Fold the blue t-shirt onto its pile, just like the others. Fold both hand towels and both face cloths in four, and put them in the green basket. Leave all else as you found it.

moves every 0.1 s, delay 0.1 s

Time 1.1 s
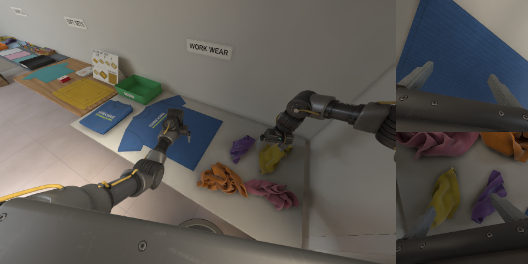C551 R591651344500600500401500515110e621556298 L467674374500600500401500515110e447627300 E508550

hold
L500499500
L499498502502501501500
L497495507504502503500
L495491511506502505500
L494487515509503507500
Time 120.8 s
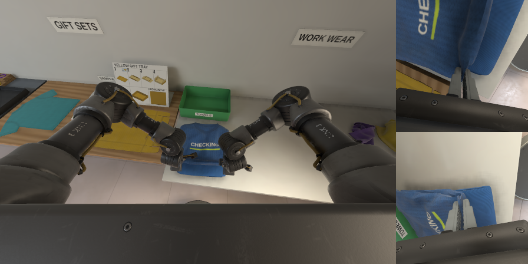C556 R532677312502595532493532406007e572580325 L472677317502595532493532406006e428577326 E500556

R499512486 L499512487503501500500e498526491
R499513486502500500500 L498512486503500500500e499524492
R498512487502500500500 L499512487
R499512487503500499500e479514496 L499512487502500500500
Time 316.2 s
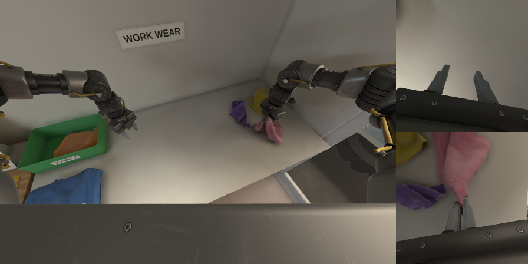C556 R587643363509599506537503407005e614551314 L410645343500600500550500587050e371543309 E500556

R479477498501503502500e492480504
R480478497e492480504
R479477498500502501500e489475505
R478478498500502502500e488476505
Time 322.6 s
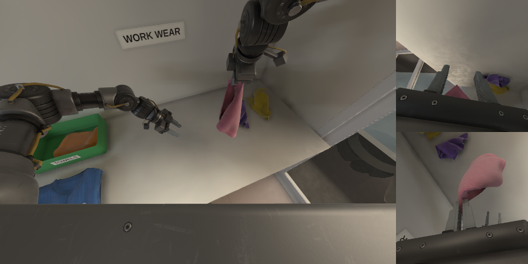C556 R528574353500591542501542409005e583492307 L475645347566575498503499600050e382567315 E500556

L519500501499496493500
L510499500
hold
L500499500
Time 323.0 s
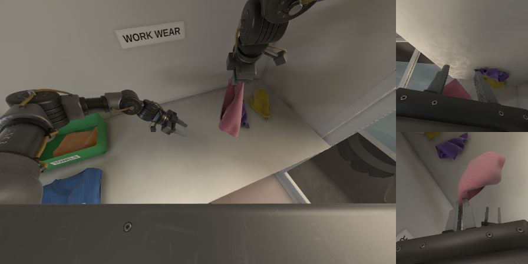C556 R528574353500591542501542409005e583492307 L480644347571571500500500600050e383571315 E500556

hold
hold
hold
hold
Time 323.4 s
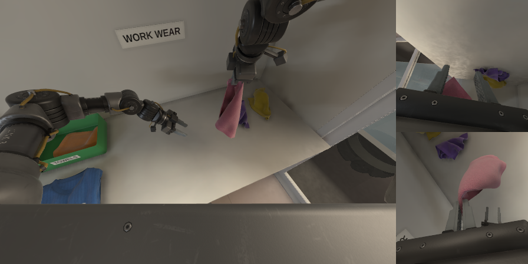C556 R528574353500591542500542409005e583492307 L480644347571571500500500600050e383571314 E500556

hold
hold
hold
hold
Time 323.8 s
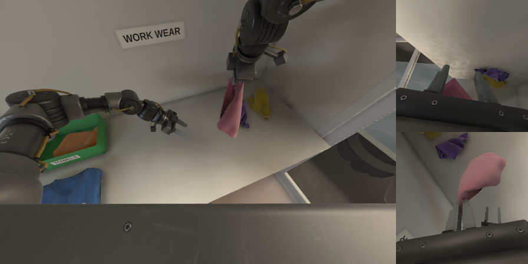C556 R528574353500591542501542409005e583492307 L480644347571571500500500600050e383571315 E500556

hold
hold
hold
hold
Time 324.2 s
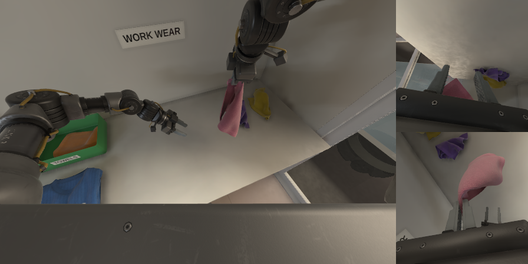C556 R528574353500591542501542409005e583492307 L480644347571571500500500600050e383571315 E500556

hold
hold
hold
hold
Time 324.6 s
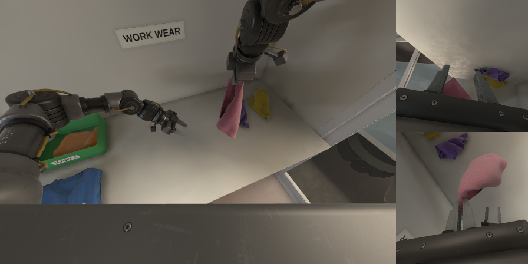C556 R528574353500591542501542409005e583492307 L480644347571571500500500600050e383571315 E500556

hold
hold
hold
hold
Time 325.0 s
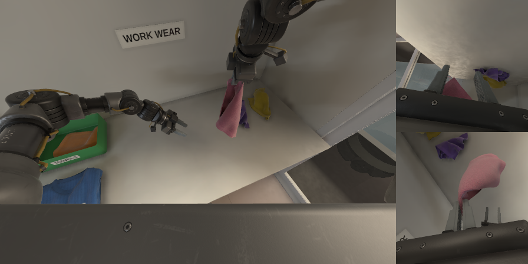C556 R528574353500591542501542409005e583492307 L480644347571571500500500600050e383571315 E500556

hold
hold
hold
hold
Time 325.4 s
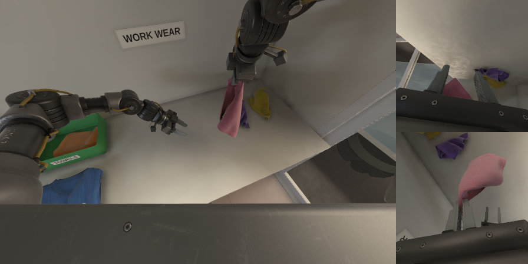C556 R528574353500591542501542409005e583492307 L480644347571571500500500600050e383571315 E500556

hold
hold
hold
hold
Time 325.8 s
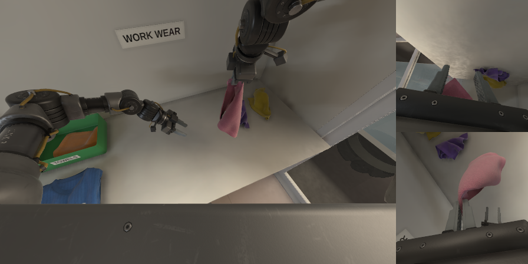C556 R528574353500591542501542409005e583492307 L480644347571571500500500600050e383571315 E500556

hold
hold
R497500499 L491499500500500502500
R494500498499500501500 L481497501500500504500
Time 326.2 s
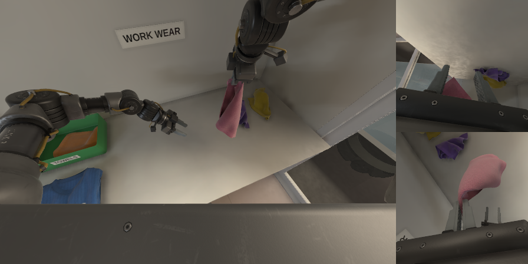C556 R528574353500591542500542409005e583492307 L479644347570571500500500600050e382570314 E500556

R491501497498500500500 L470494501500500506500
R488502497498501500500 L464493501500500508500
R486503497498501500500 L461493501500500509500
R486505496497500500500 L462494501499500510500
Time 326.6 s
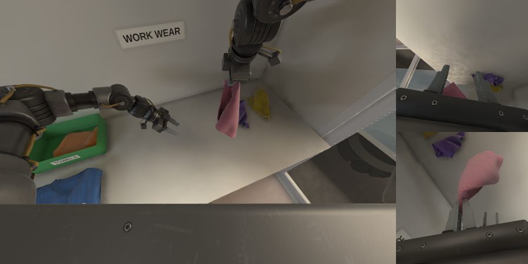C556 R523575352500592539500539408005e579492308 L465642348562578500500500600050e376564312 E500556

R487506496497500500500 L464494501499500510500e490479495
R488506497497500501500 L466494501500500509500e491479496
R487507497497500501500 L467494501500500509500
R486508497497500500500 L469495499500501510500
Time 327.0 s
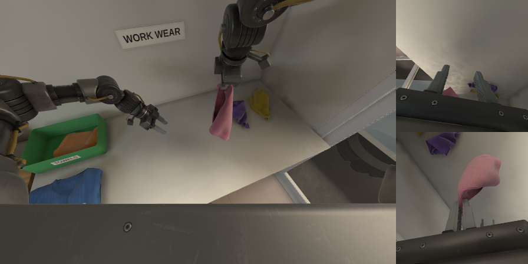C556 R518578350500594535500535406005e574494311 L450640349551586500499500600050e372556309 E500556

R486509497497500500500 L471495500500501510500
R486510497497500500500 L472496500500500509500
R486510497497500500500 L474497499500500509500
R486510497496500500500 L477498498500500510500
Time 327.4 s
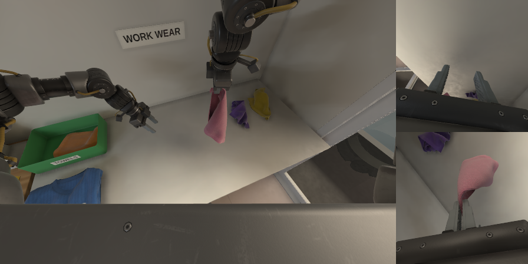C556 R512582349500595531500531405005e568497313 L439638348539592500500500600050e370551308 E500556

R486511496496500500500 L480498498500500510500
R486511497497501500500 L482498498500500509500
R485512497497501500500 L483499498500500509500
R484513497496500500500e484507504 L484500497499500509500
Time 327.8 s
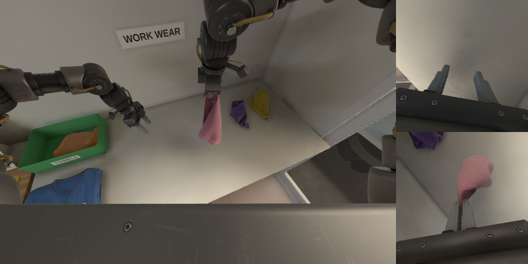C556 R505587348500597526500526403005e561500316 L430637348526596500500500600050e370547308 E500556

R482516496495500500500 L486500496499500508500
R480519496494500501500 L486499496500500508500
R480522496494500501500 L487500496500500508500
R481523496495500500500 L488500497500500508500e506491504
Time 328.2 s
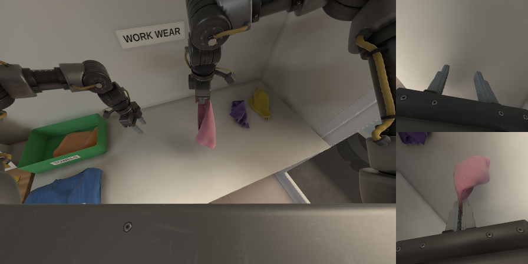C556 R497595346500598518500518402005e554506319 L424637346515599500500500600050e372545309 E500556

R483523497495500500500 L490500497500500508500
R486523497495500500500 L492500498500500508500
R490522498495500500500 L495500498500500508500
R494520499495500500500 L497499499500500507500
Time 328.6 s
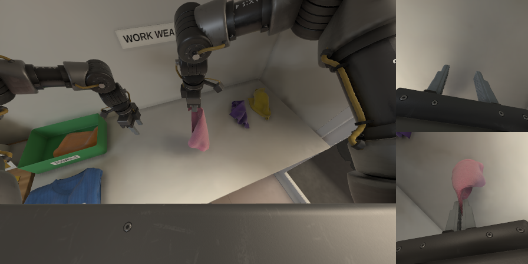C556 R491605345500599511500511401005e547513322 L421637345504600500500500600050e375542312 E500556

R500518500496500500500 L499499500500500504500
R504517500 L501500500
R508516499499500500500 L503500500
R511516499498500500500 L503500499
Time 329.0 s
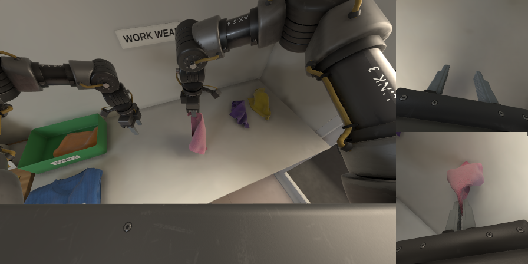C556 R492612345500600508500508400005e547519324 L421637345500600500500500600050e377542313 E500556

R515515500e512507504 L504500499
R516514500498500500500e513505503 L504500500
R511509499
L501499500
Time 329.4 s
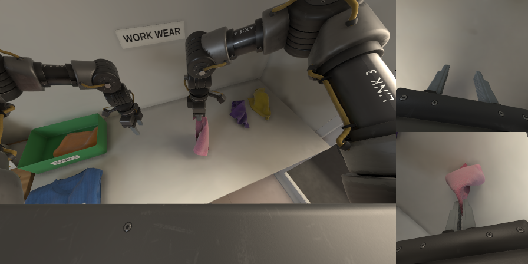C556 R498618345500600505500505400005e551521325 L422637345500600500500500600050e377542313 E500556

hold
hold
hold
hold
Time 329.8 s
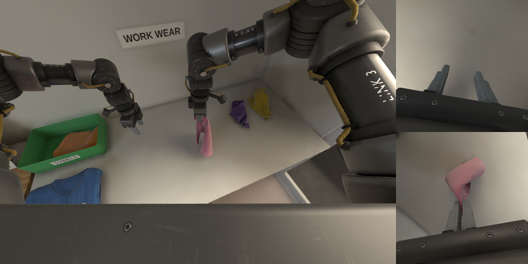C556 R498618345500600505500505400005e551521325 L422637345500600500500500600050e378542313 E500556

R510506500 L503500500
R518512500499500500500 L505500500
R523515500498500500500 L506500500
R524514500498500500500 L506499500
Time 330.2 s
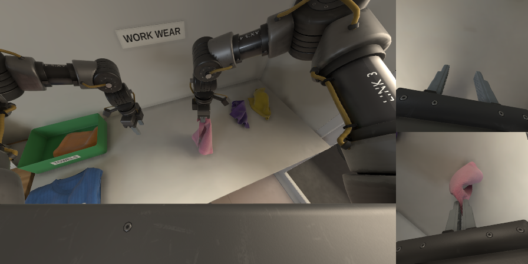C556 R504621345500600504500504400005e556524326 L424637345500600500500500600050e379542314 E500556

R525514500498500500500 L506500500
R524514499498500500500 L505500500
R524515499 L505500499
R524515500498500500500 L505500499
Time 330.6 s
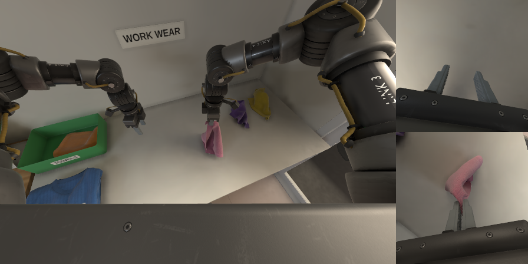C556 R514628345500600502500502400005e565528327 L426637345500600500500500600050e380542315 E500556

R523514500e517508501 L505500500
R521514500e515506500 L505500500
R519515500499500500500e515507500 L505500500
R518516499 L504500499
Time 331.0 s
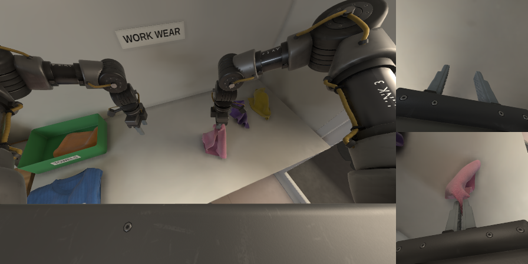C556 R523634345500600500500500400005e572532328 L428637345500600500500500600050e381542316 E500556

R518515500 L503499500
R518516500 L503500500
R518516500 L504500500
R518516499 L504500500
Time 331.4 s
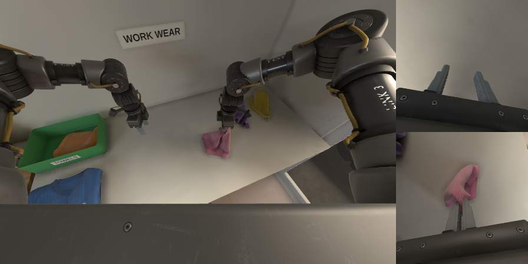C556 R530641345500600500500500400005e577536328 L429637345500600500500500600050e382542316 E500556

R518516499 L503500500
R517516500 L503500499
R517516500 L504500499
R517516499 L504500500
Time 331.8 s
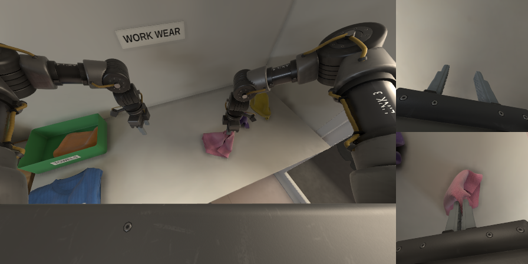C556 R537648345500600500500500400005e583541327 L431637345500600500500500600050e383542317 E500556

R517516500 L503499500
R518516500e517517497 L503499500
R517516500e520523496 L503500500
R517517500e518524494 L504500500
